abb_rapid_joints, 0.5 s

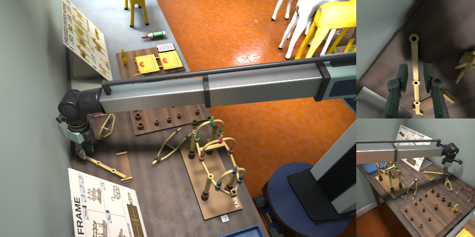R joints 17 80 288 288 10 -79 27, 1043 -259 35, 7 15 -99, -70 -69 -15, 27. Torso joints 694. Base. Camera 884 317 884, -20 -59 -79, -96 29 3
MoveAbsJ [16.7,79.9,288.5,288.5,9.6,-78.9,26.6], vmax, fine, tool0;
g_MoveTo 27.3;
Set_torso [693.8];
Set_base [0.0,0.0,0.0];

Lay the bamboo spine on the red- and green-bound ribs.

MoveAbsJ [16.6,78.7,291.0,291.0,10.2,-77.5,26.4], vmax, fine, tool0;
